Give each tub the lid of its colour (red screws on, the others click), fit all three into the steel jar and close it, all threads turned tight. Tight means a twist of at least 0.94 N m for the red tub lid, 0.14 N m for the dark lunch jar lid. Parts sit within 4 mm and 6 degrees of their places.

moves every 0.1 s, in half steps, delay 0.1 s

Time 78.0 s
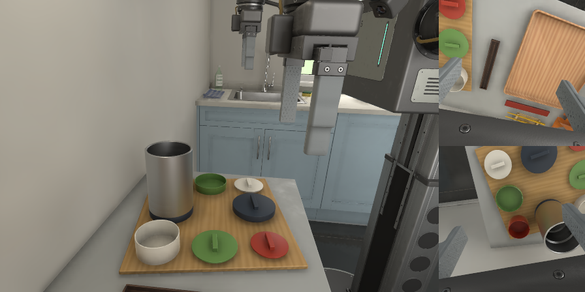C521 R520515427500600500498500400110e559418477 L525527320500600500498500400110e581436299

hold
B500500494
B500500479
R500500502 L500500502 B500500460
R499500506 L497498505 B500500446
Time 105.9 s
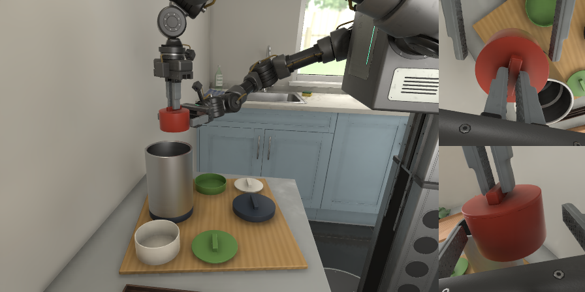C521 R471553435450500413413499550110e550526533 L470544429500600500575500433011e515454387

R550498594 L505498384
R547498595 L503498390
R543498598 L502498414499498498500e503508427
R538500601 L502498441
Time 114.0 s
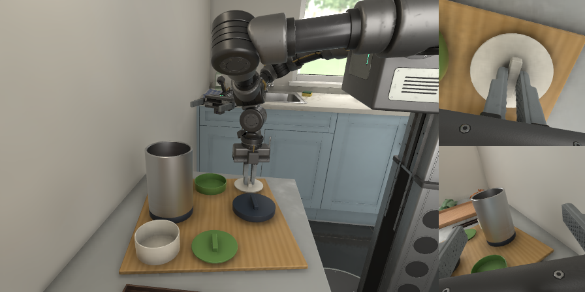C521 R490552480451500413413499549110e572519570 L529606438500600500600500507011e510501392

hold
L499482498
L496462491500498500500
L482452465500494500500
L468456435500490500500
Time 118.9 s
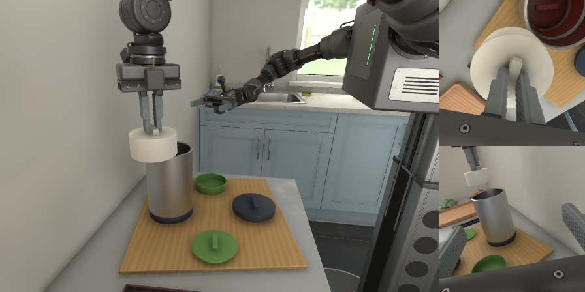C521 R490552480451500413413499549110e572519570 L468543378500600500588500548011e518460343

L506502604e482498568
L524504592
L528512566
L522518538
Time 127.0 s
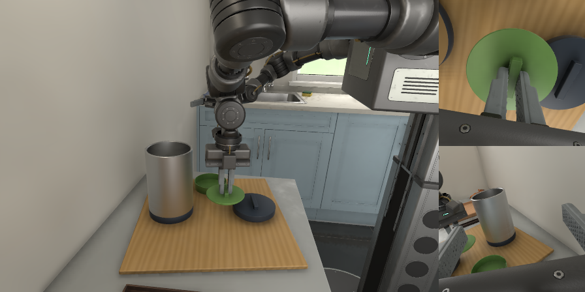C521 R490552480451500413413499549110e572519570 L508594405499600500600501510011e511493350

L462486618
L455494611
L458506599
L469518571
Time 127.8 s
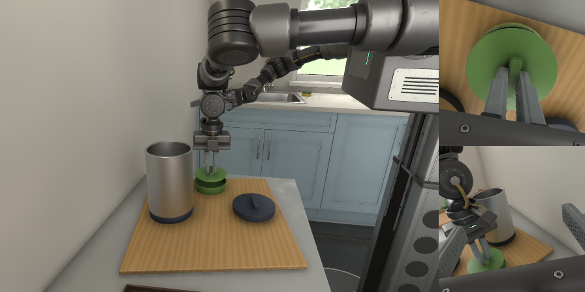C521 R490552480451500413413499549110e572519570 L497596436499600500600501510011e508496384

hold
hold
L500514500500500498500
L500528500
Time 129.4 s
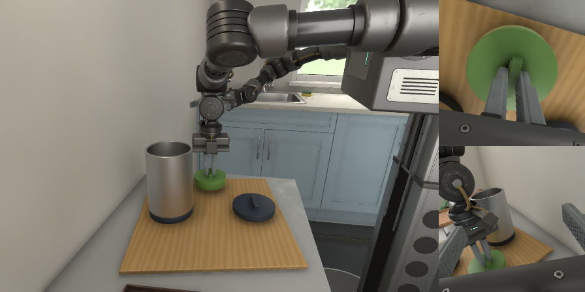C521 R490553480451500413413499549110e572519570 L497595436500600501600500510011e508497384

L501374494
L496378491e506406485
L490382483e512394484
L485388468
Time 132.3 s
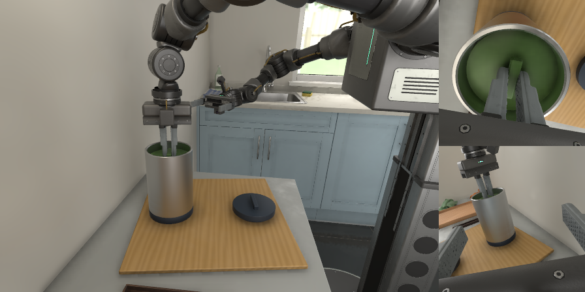C521 R490552480451500413413499549110e572519570 L472568401500600500599500512011e510472359

hold
hold
L502502499500500500511
hold
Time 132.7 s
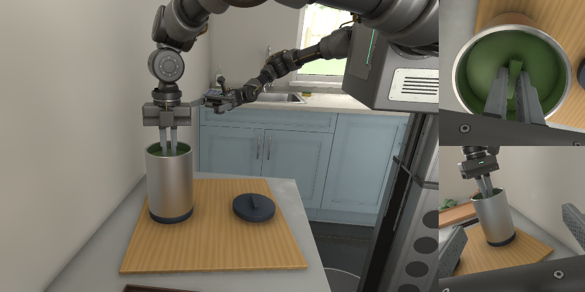C521 R490552480451500413413499549110e572519570 L472568401500600500599500512011e510472359

hold
hold
L500486500
L500464500
L505444503
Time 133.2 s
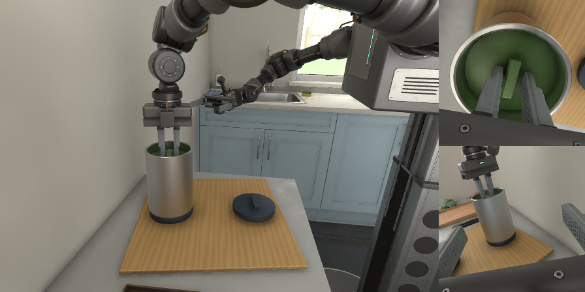C521 R490552480451500413413499549110e572519570 L472567400500600500599500512022e510472359

L519436508
L539450517500502500508
L564476525
L587504525
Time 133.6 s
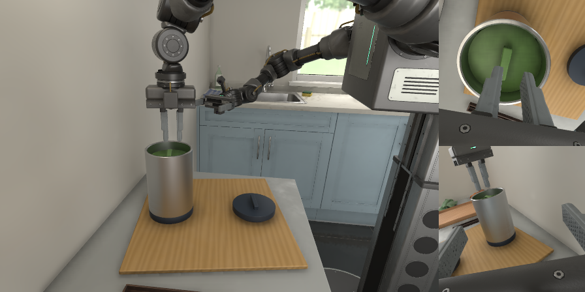C521 R490552480451500413413499549110e572519570 L475556402499600501599501512024e512465357

R500500500 L602520520500502498500
L613530510500504498500
L617532499
L619534493500502500500
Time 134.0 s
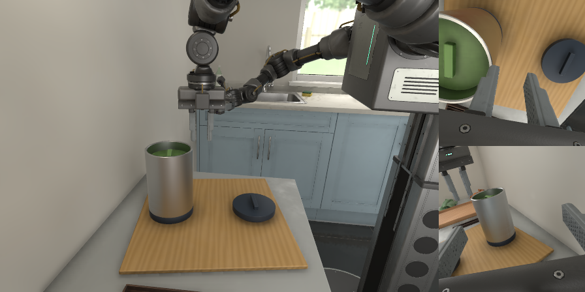C521 R490552480451500413413499549110e572519570 L494559406500600500599500510030e513465353

L615540490500502500500e498518491
L605552490
L593572489500502498500
L572590492500504498500
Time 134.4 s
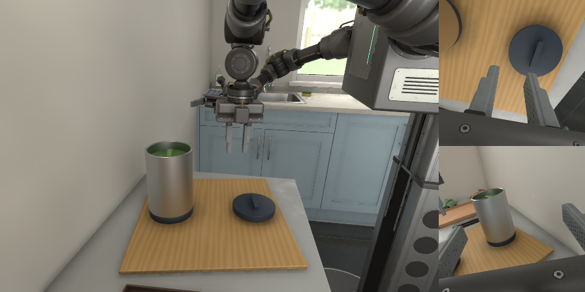C521 R490552480451500413413499549110e572519570 L517567404499600500600501509030e513470350

L546598495
L526588496
L513568499
L504540501
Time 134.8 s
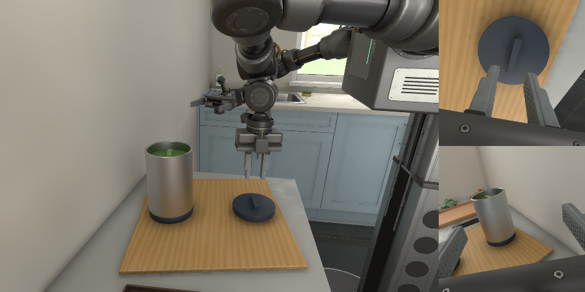C521 R490552480451500413413499549110e572519570 L528585403500600500600500507030e510485353

L502516500500502500500
hold
hold
hold
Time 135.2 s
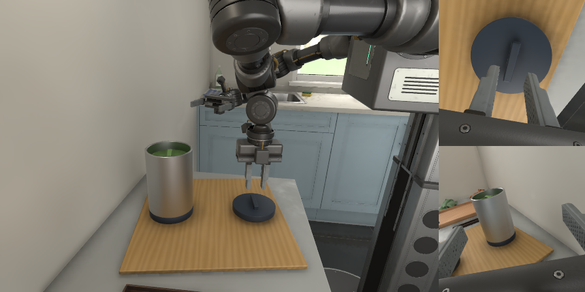C521 R490552480451500413413499549110e572519570 L528590403500600500600500506030e510490354

L499520498500492500500
L499540498500486500500
L500548498498488500500e499536506
L498540500500494500500e501526506
L500534500
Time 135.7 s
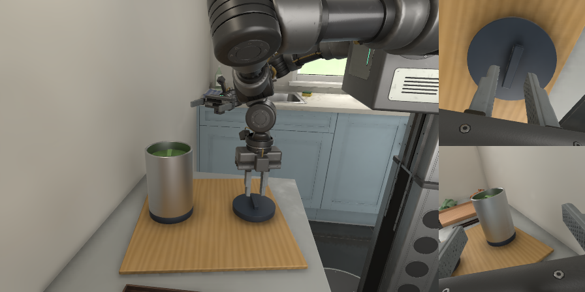C521 R490552480451500413413499549110e572519570 L528597403500600500599500513030e510495354

L500530498
L500518500
hold
hold
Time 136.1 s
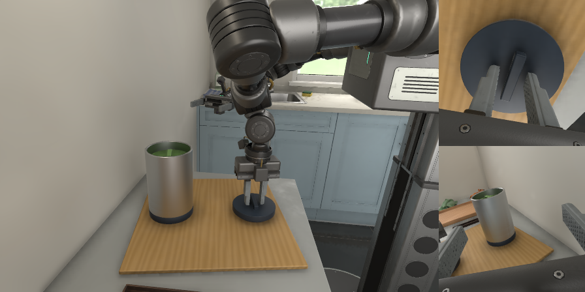C521 R490552480451500413413499549110e572519570 L528602403500600500599500514030e510499354

L500500500500500500470
hold
hold
hold
L500498500
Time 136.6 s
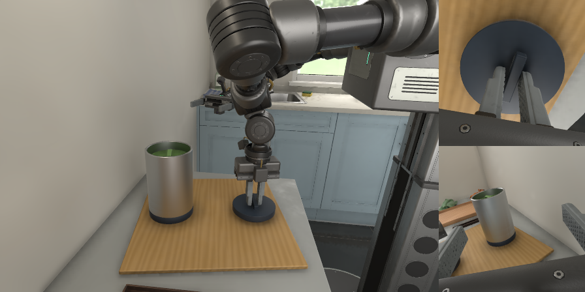C521 R490552480451500413413499549110e572519570 L528603403500600500599500514012e510499354

hold
hold
hold
L500476500500484500500
L500450500500464500500
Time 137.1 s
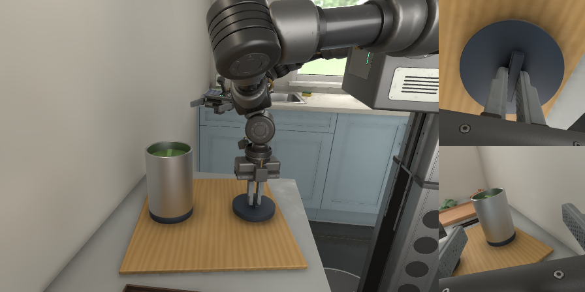C521 R490552480451500413413499549110e572519570 L528602403500600500599500514011e510499354

L500426502500432500500
L502418500500406500500e497438495
Re498500500 L500412500500390500500e501428494
L496414499498388500500e504428493
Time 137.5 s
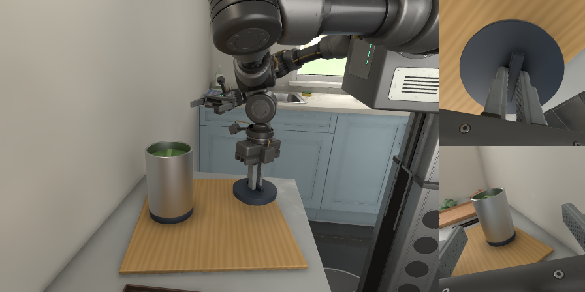C521 R490552480451500413413499549110e572519570 L528588403500600501580500560011e510490353

L492414498498388500500e507428487
L488414497500388500500e512428482
L482414496500386500500e517428481
L477418494500388498500e521434474
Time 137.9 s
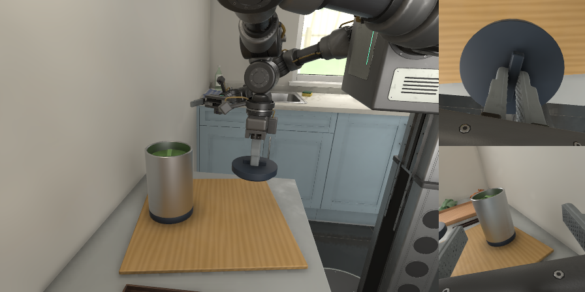C521 R490552480451500413413499549110e572519570 L526570402499600500515500599011e512476351

L463424493500388498500e522442474
L451430490500386500500
L437446487500386500500
L428462485500388500500e514478483
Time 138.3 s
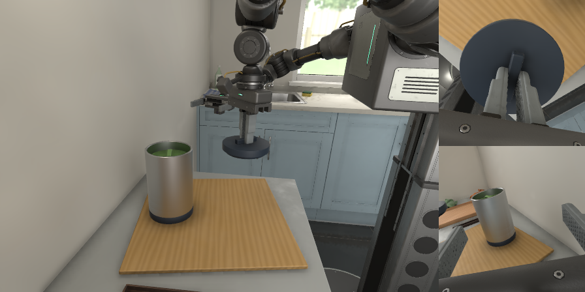C521 R490552480451500413413499549110e572519570 L518556401500600500441500581011e516464345

L420480483498388500500e509476496
L415492486498388500500e503484505
L414498490500388502500e496504507
L413500494500388502500e491514512
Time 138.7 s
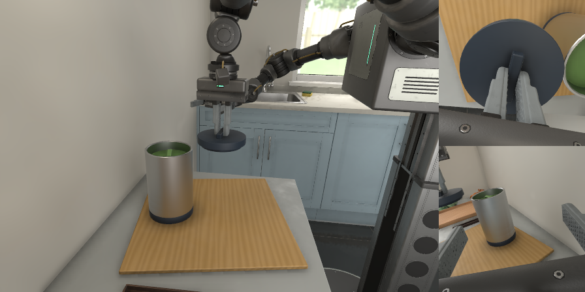C521 R490552480451500413413499549110e572519570 L502552398501600500401501517011e518460343

L412500498500388502500e487516522
L413500502500388500500e484516531
L416500509500390500500e483510545
L419500514500392502500e486502550
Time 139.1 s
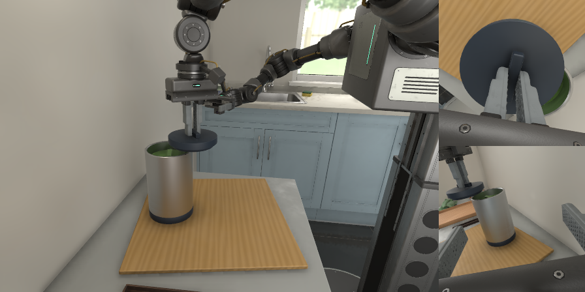C521 R490552480451500413413499549110e572519570 L485552398501600500418501443011e515463347

L431498515500408502500e486504550
L450500513500430502500
L471500508500462500500
hold
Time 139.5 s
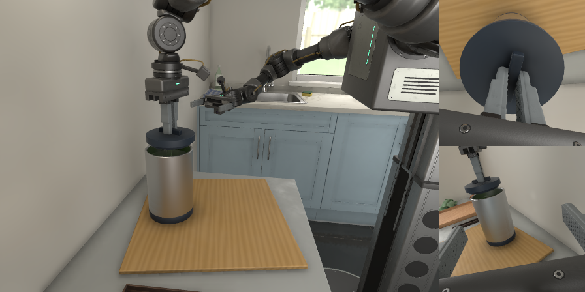C521 R490552480451500413413499549110e572519570 L472552400500600500463500407011e513464357

hold
L502498499500500502500
hold
hold
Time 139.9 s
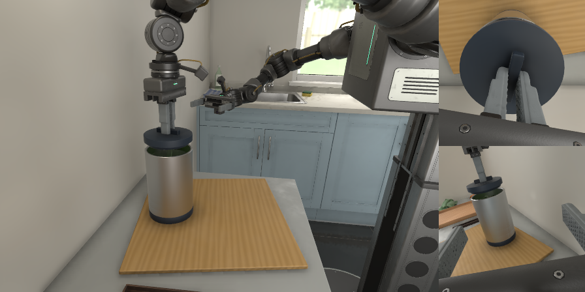C521 R490552480451500413413499549110e572519570 L472552400500600500465500406011e512465358

hold
L500512502
L500524502
L500530502
L500524500500504500500
